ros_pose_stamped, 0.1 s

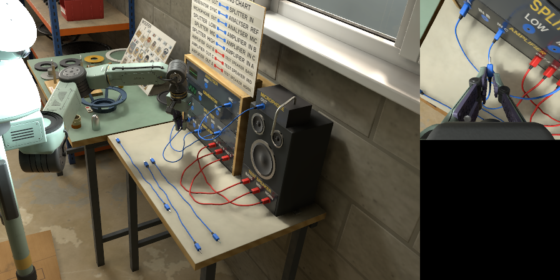R 767 155 124, 18 12 -98, 55 -83 0, 11. Base. Camera 69 -1115 954, 47 71 -52, 86 -51 7
pose: {position: {x: 0.7673, y: 0.1548, z: 0.1235}, orientation: {x: -0.952, y: -0.285, z: -0.106, w: 0.034}}
gripper: {position: 0.0108}
base: {forward: 0.0000, left: 0.0000, turn_left: 0.000}

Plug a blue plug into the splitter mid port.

pose: {position: {x: 0.7785, y: 0.1371, z: 0.1328}, orientation: {x: -0.973, y: -0.204, z: -0.108, w: 0.025}}
gripper: {position: 0.0000}
